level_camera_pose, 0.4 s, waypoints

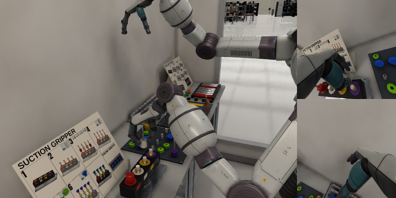R -70 88 1226, 0 100 0, -91 0 42, 119, tips 21 -14 152, 30 130 154, 6 130 155. L -42 522 855, 0 100 1, 100 0 -5, 22, tips 21 -36 153, 34 -79 155, 9 -78 154. Base. Camera 670, -1 36 93, 100 4 0
R482522557500600500409500542119t500500500i500500500m500500500 L490630464500600501600500495022t500500500i500500500m500500500 B500500500

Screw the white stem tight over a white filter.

R482522556 L485629442500600500597500525007t505473491i497515495m499512495
